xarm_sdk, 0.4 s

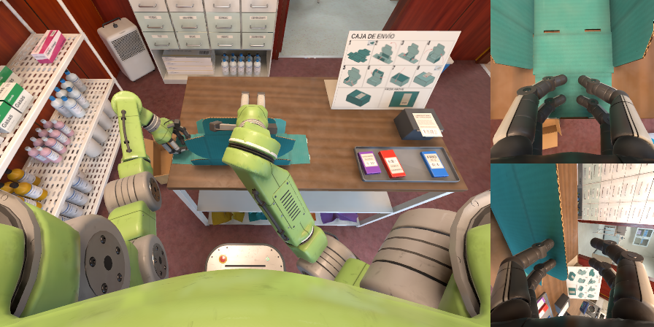R 461 -21 298, 82 -4 -58, 58 -2 82, 55, tips 19 -35 146, 18 36 146, -18 35 147, -18 -36 147. L 534 241 26, 1 -46 -89, -100 4 -3, 16, tips 18 16 146, 18 -16 147, -18 -18 147, -18 15 146. Base. Head 0 63. Camera 92 -2 728, 46 0 -89, 0 -100 0
right.set_servo_cartesian([460.9, -20.5, 297.9, 125.2, 0.1, 87.4])
right.set_gripper_position(370)
right.move_thumb(18.8, -35.0, 146.1)
right.move_index(18.4, 35.8, 146.3)
right.move_middle(-18.4, 35.4, 146.6)
right.move_ring(-18.4, -36.1, 146.5)
left.set_servo_cartesian([533.7, 241.4, 26.1, -178.2, -27.4, -93.3])
left.set_gripper_position(106)
left.move_thumb(18.2, 16.1, 146.3)
left.move_index(18.4, -15.7, 146.6)
left.move_middle(-18.4, -17.7, 146.6)
left.move_ring(-18.4, 15.1, 145.7)
base.move(0.0, 0.0, 0.0)
head.move(0.0, 62.9)

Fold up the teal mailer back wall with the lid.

right.set_servo_cartesian([564.0, -22.7, 274.7, 123.1, -0.1, 87.5])
right.set_gripper_position(367)
right.move_thumb(19.0, -34.3, 145.9)
right.move_index(18.4, 36.1, 146.3)
right.move_middle(-18.4, 35.7, 146.7)
right.move_ring(-18.4, -36.2, 147.0)
left.set_servo_cartesian([526.1, 241.1, 10.5, -180.1, -28.1, -92.6])
left.set_gripper_position(108)
left.move_thumb(18.2, 16.6, 146.7)
left.move_index(18.4, -15.6, 146.6)
left.move_middle(-18.4, -9.0, 146.4)
left.move_ring(-18.4, 22.5, 149.6)
base.move(-0.2, 0.0, 0.0)
